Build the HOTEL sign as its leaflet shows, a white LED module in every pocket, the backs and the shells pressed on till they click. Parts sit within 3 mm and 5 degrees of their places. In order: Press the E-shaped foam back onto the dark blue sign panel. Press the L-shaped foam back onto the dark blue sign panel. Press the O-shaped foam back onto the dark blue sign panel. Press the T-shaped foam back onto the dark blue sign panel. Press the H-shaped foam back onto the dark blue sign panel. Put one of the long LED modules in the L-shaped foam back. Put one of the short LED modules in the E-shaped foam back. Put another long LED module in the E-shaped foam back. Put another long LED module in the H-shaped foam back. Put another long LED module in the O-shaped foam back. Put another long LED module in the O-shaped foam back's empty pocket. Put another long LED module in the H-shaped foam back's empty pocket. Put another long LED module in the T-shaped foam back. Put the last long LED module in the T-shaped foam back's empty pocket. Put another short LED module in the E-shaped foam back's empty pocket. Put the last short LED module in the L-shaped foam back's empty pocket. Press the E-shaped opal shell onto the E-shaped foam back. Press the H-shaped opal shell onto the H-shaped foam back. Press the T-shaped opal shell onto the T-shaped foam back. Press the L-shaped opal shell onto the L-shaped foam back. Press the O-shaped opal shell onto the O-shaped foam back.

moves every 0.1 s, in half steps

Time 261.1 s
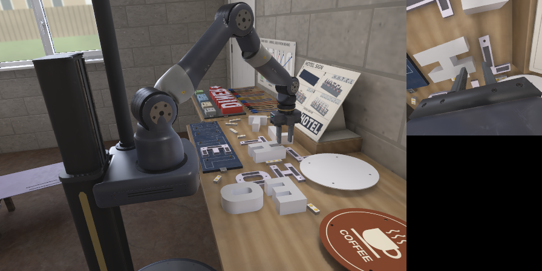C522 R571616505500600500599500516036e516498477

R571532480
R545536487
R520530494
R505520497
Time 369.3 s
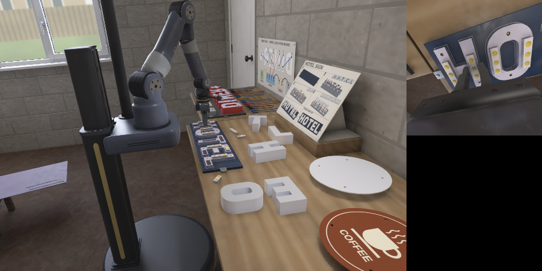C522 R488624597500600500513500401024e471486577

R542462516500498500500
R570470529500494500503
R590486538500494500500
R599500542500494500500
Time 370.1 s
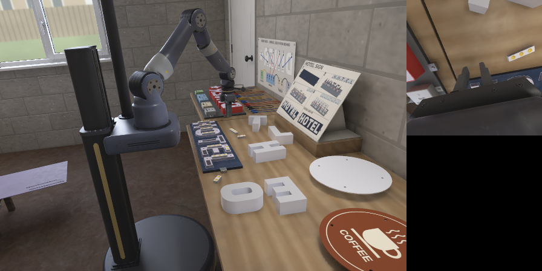C522 R524619614499600500522500402027e484497578

R602506543500494500500
R603506541499494498500
R603506536501492497500
R601508533502492499500
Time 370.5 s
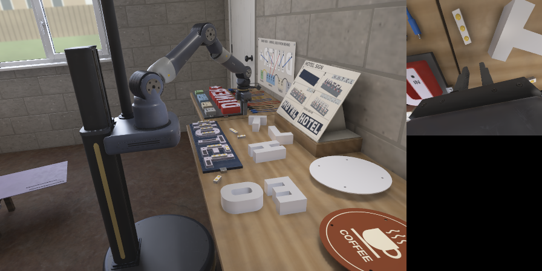C522 R546621623499600500527500404027e494512581

R590508525502494499500
R570508517501496497500
R546506510
R524506503502498499500
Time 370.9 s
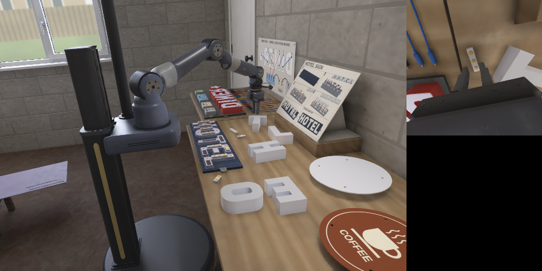C522 R562623627499600500530500405027e501529582

R509502500
R502500499
hold
hold
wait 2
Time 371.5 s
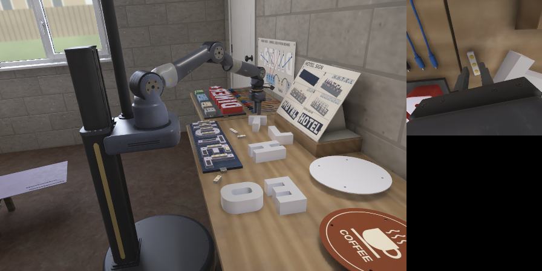C522 R564623628499600501531501405027e502531582

hold
R497498499
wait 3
R498512496
R498526496
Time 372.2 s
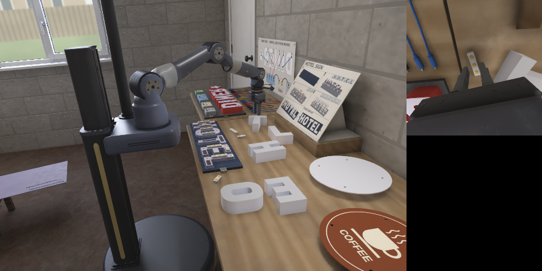C522 R563626628499600501531501405027e502531582

R499528498
R497520499
R497510499
R499500498499500498481
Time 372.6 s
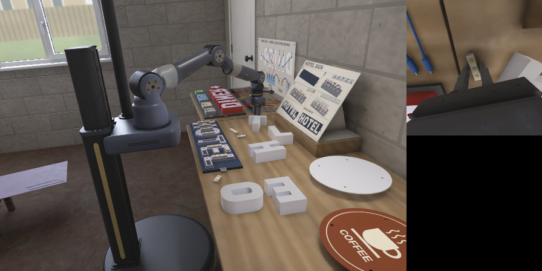C522 R563629628500600500531501405027e503534583

hold
hold
hold
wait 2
R497494499
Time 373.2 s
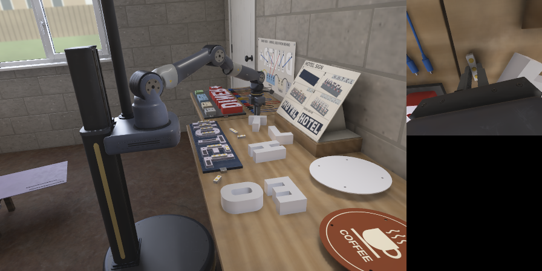C522 R564629628500600500531500405015e502534583

R495480496500502500500
R491464491500506500500
R473446478500516500500
R454438463500530500500
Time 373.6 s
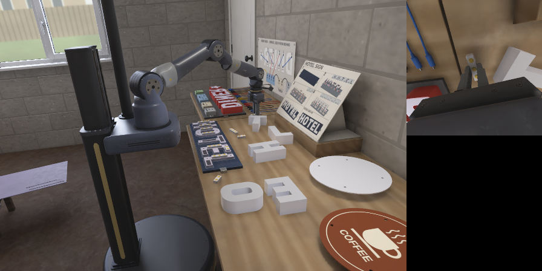C522 R561623626500600500525500403015e501525582

R437446450500542500500
R426462437501548502500
R421476428501552502500
R424490425500554500500
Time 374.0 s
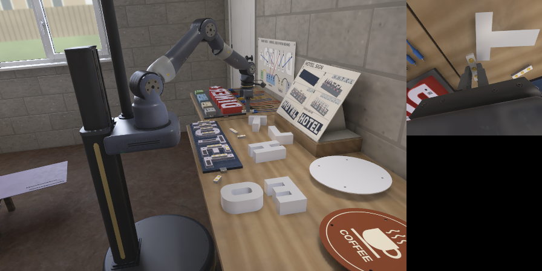C522 R546614613500600501491501400015e493503575

R427500421498556501500
R428506420498554501500
R431510417500554500500
R434510413500554500500
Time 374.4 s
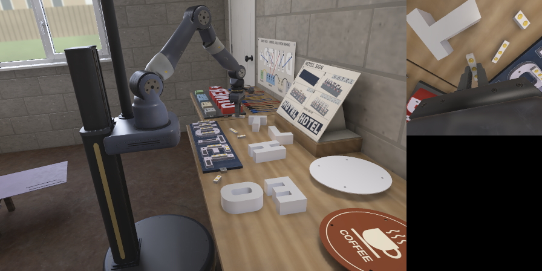C522 R530616596501600500451501413015e487492567

R437508411501554502500
R438510408501556502500
R443510406500556500500
R448510405498554501500
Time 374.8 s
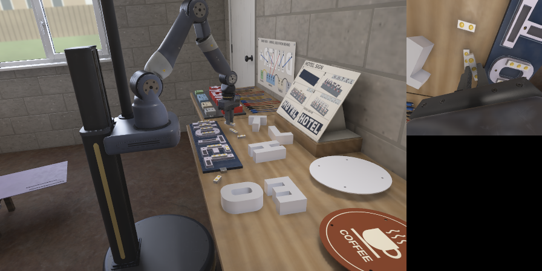C522 R518619576500600501420501441015e485485558

R452512405498552501500
R456512408500552500500
R463512418500546500500
R472510434498536501500
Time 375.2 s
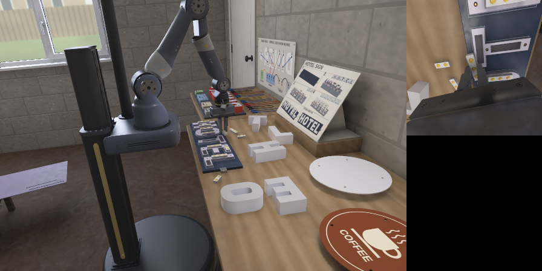C522 R508622557500600501403501475015e486483549

R481508456498524501500
R490506472499514498500
R495506487500506500500
R498506496500502500500
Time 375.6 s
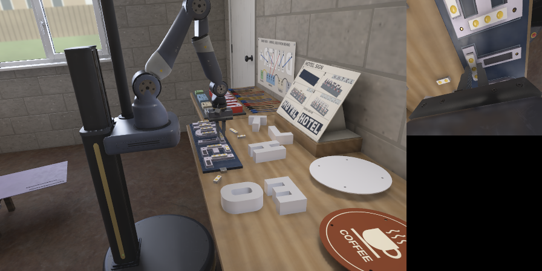C522 R506623550500600501401500487015e488483545

hold
hold
R499500498
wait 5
R500500500
hold
hold
hold
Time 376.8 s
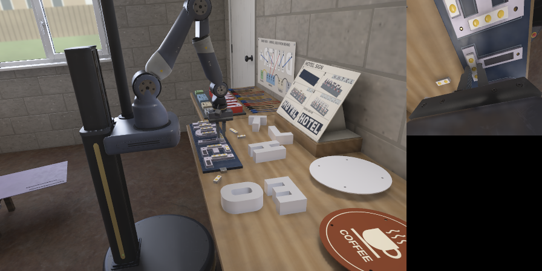C522 R506624550500600501401500488015e488484545

R499502498
R500504500
R500506500
R500508500
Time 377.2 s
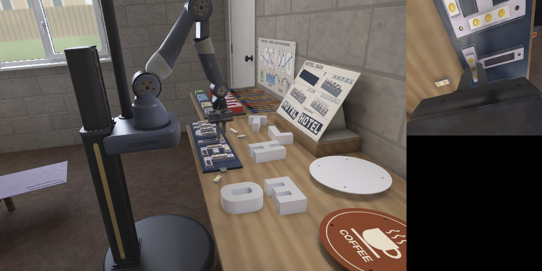C522 R506625551500600500401500488015e489485546

R499508498
R499506498
hold
hold
R499500498
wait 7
R499500498500500500510
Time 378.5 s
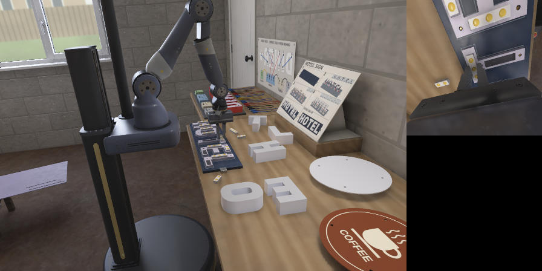C522 R506626551500600500401500488015e490485546

R499500498500500500509
hold
R500498500
R500496500
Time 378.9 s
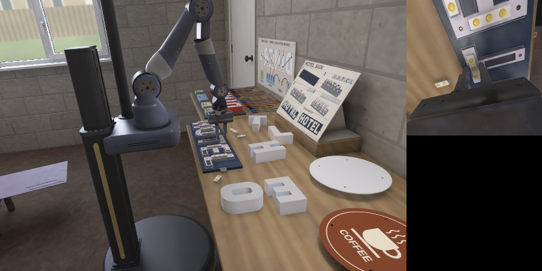C522 R506626550500600500401500488024e490486546

R500484500
R503474505
R513468525500494500500
R526470545500488500503
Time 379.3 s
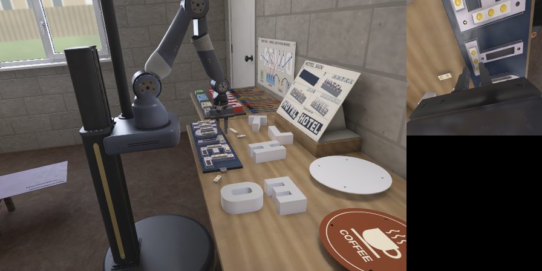C522 R507621553500600500401500486024e486482546

R536484564500484500500
R546498578500482500500
R548512583501480502500
R546518578501482502500
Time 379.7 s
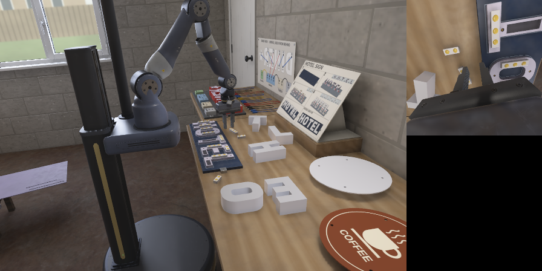C522 R518621571499600500404499471027e486485555

R535516563502484499500
R529514550502488499500
R519510531502492499500
R508508516
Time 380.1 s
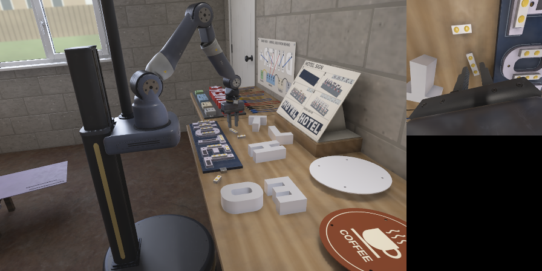C522 R523623580500600500407500464027e490491562

R503504505
R500502500
hold
R499500498500498500500
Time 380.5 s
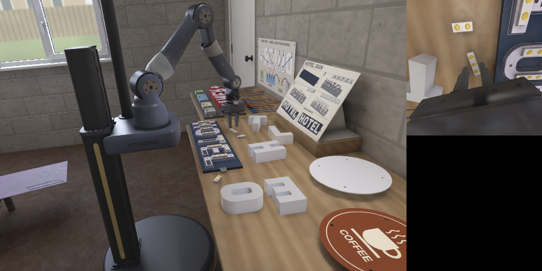C522 R524624581500600501407500464027e490492562

hold
hold
R499512498
R499526498500498500500
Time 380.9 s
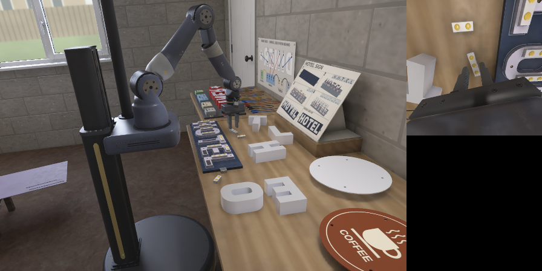C522 R524626581500600501407500463027e491493563

R499528498
R499522498
hold
R497502499500500500481
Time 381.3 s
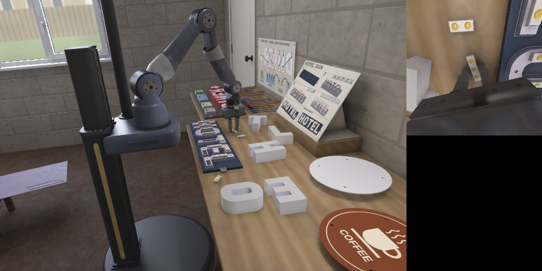C522 R524630581500600501408500462027e493496564

hold
hold
hold
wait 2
R501496497
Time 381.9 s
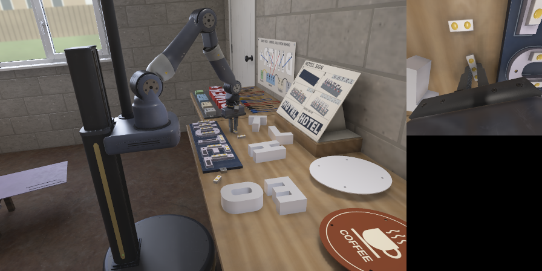C522 R524630581499600500408500462015e493496564

R512488498502492499500
R524480499502482499500
R526480489500476500500
R517480477499472498500
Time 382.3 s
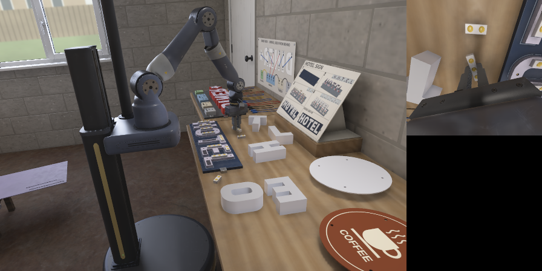C522 R528627580500600501414500449015e493495562

R489478463499462498500
R458476450500452500500
R435474442500444500500
R423474439500438500500
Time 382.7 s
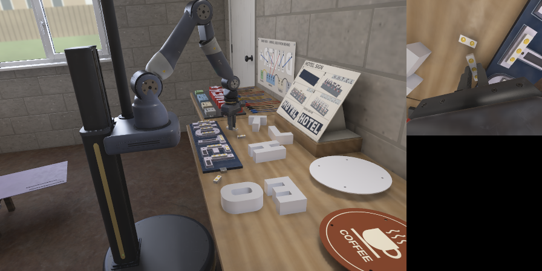C522 R519622569501600501438501421015e489488556

R417478437498434501500
R415484438498432501500
R416490440500432500500
R422498442500436500500
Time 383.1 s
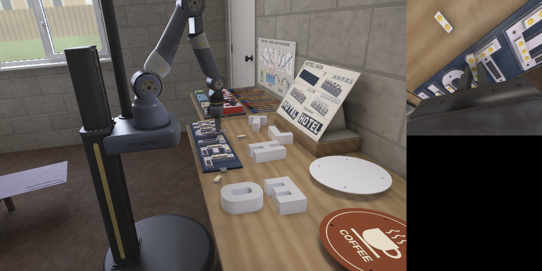C522 R503619558501600500478501402015e482480550

R432508448498446501500
R449514459499458503500
R468518474501474502500
R486516487500488500500
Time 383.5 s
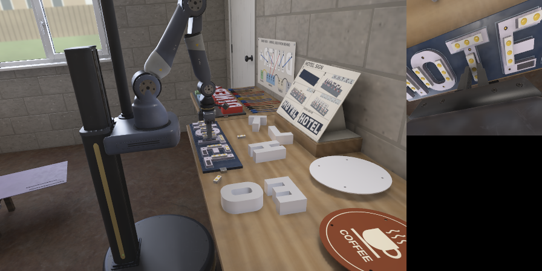C522 R492622549500600501510501401015e483480546

R494512494
R498508496
hold
R500502500
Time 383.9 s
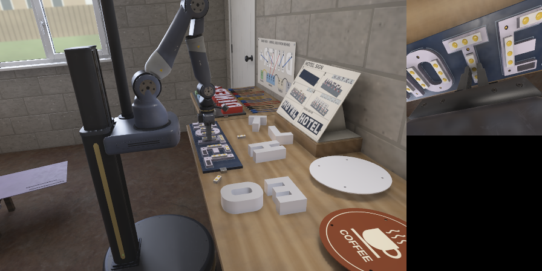C522 R491624548500600500512500401015e486482546

R500500500
hold
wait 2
R500502500
R500506500
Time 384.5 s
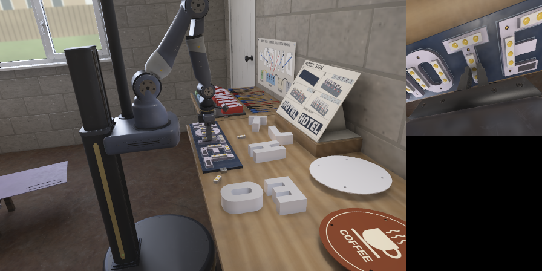C522 R491624548500600500512500401015e486482547

R499508498
R499506498
R499506498
R497506499
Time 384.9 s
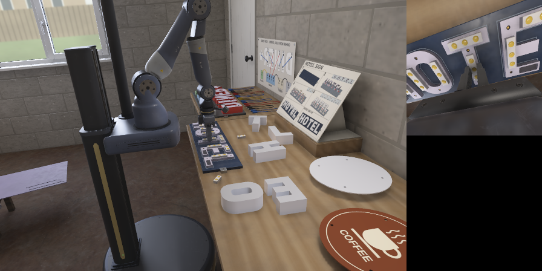C522 R491626548500600500512500401015e488484547

hold
R500502500500498500500
hold
hold
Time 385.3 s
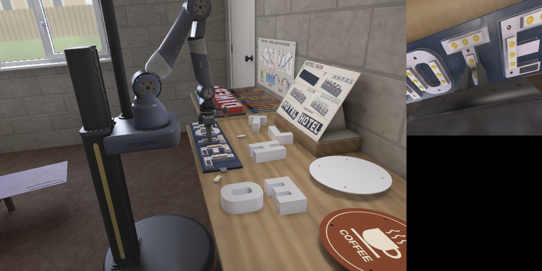C522 R491626548500600500513500401015e488484547

R499500498
hold
hold
hold
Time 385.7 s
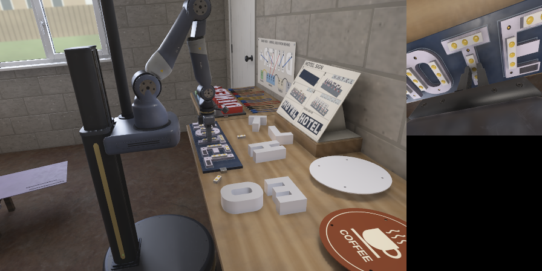C522 R491626548500600500513500401015e488484547

R500500500500500500510
R500500500500500500509
hold
hold
R499492498
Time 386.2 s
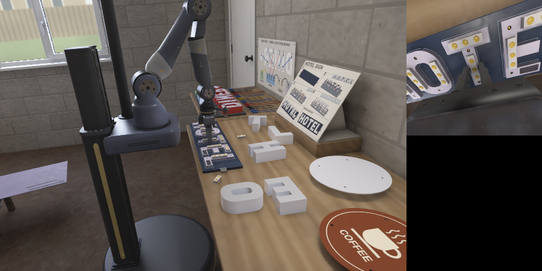C522 R491626548500600500513500401024e488484547

R502478499
R514468504
R541466512
R569472520500500500503
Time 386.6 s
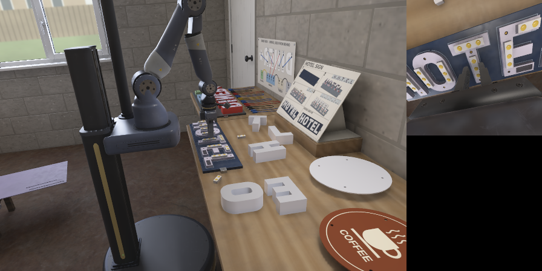C522 R495621550500600500513500401024e482480546

R589486527500498500500
R600500531
R603512532500498500500
R595518529502498499500
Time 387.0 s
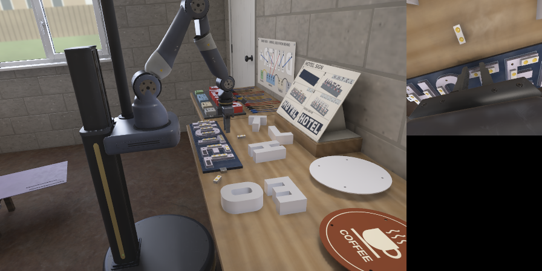C522 R513619555500600500514500401027e487484547

R581518525502498499500
R562514519
R538512512
R519510506
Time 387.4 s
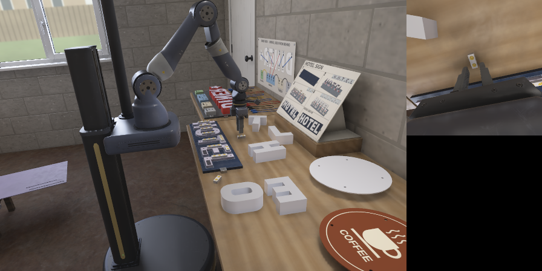C522 R530623561500600501515501401027e494490549

R507506501
R502502499
hold
hold
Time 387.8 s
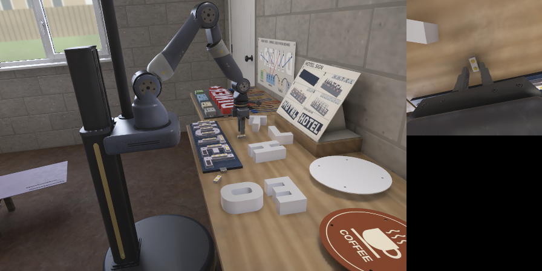C522 R531624561500600501515501401027e495492550

R497514499500498500500
R497526499
R497528499
R499522498
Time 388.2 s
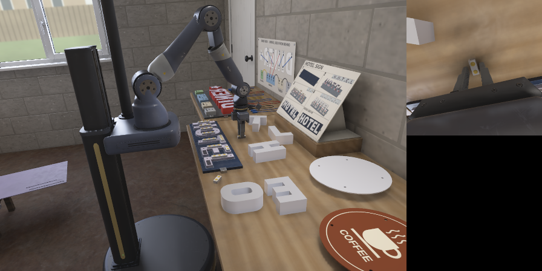C522 R531629561500600500516501401027e498495551

hold
R499502498499500498481
hold
hold
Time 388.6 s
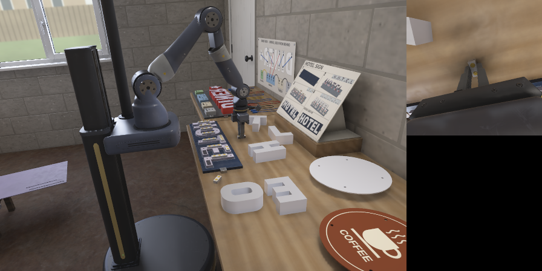C522 R531630561500600500516500401016e498496551

hold
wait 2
R497494499500502500500
R491484491500508500500
R483472480500518500500
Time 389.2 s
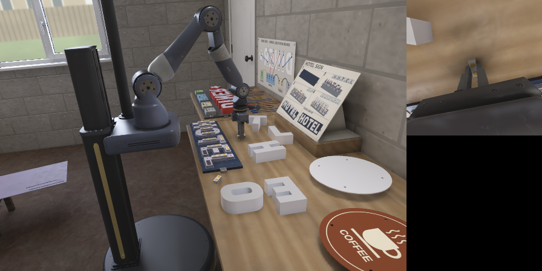C522 R531630561500600500515500401015e497494551

R467466454500536500500
R455466431500554500500
R452470414500566500500
R453476407500570500500
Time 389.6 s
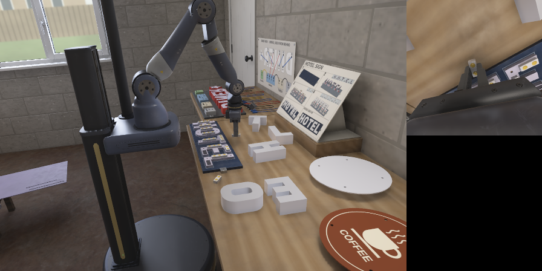C522 R522622547501600500477500403015e492486541

R450482406501572502500
R446486411500570500500
R434490417498570501500
R424494429498570501500
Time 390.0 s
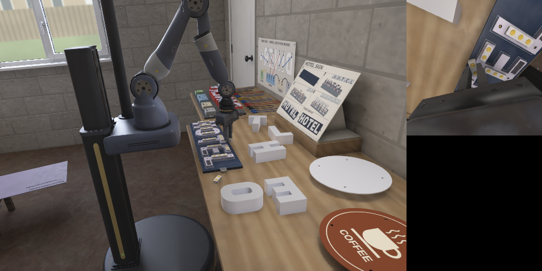C522 R510619528500600501430501428015e486481528

R415498443498572501500
R410504457498568501500
R414510471500560500500
R430512483500548500500
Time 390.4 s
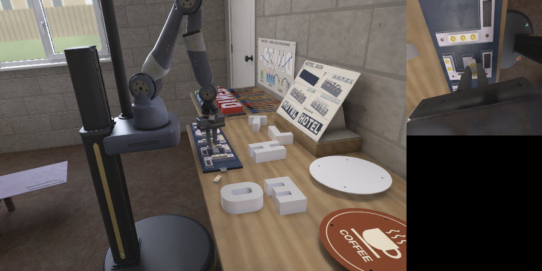C522 R494620519500600500406500467015e483479520

R454514490500532500500
R475516495500516500500
R490512498
R497508499
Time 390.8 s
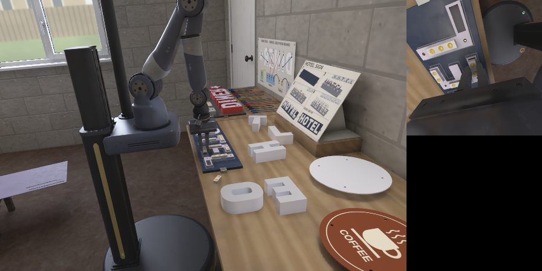C522 R485623517500600501401501487015e485481517

R500504500500500500500
hold
hold
hold
R500504500
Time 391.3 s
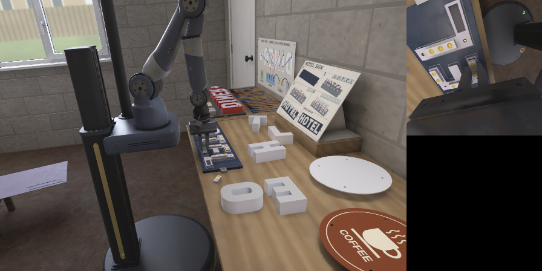C522 R485624517500600501401501487015e486482517

R500508500500502500500
R500508500
R500506500
R498506501
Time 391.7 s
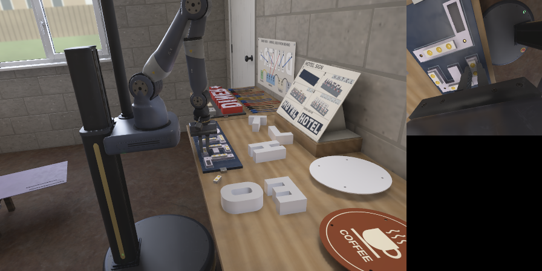C522 R486626517500600500401500488015e488484516

R498506501
hold
hold
R499502498500500500510
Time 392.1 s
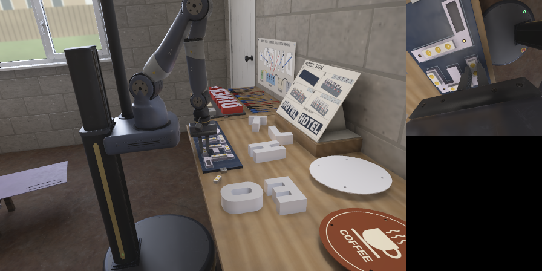C522 R485626517501600500401501488016e489484516

R499502498500500500509
R500500500
hold
R500496500
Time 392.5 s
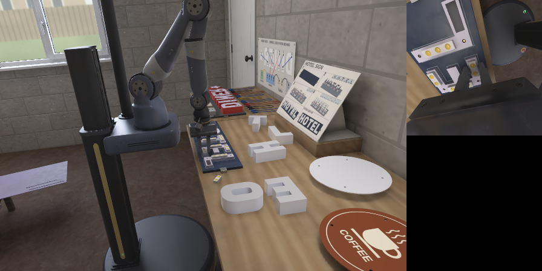C522 R485627517500600500401500488024e489485516

R499482498
R500468491500502500500
R506462468500512500500
R512466442500522500503
